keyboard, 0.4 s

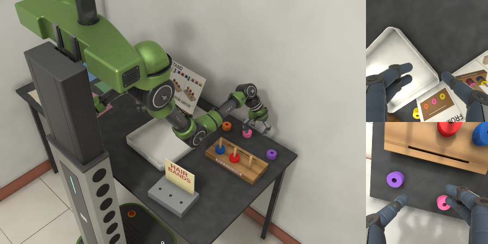R 344 1306 1312, 0 100 -1, -93 0 37, 63, tips 0 -41 145, 12 39 146, -12 39 146. L -214 1269 1471, 0 100 0, -1 0 100, 50, tips 0 34 145, 12 -33 146, -12 -33 146. Base. Camera 2214, 0 69 73, 100 0 0

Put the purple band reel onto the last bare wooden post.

R> d36 f19 s19 q1 L> x1
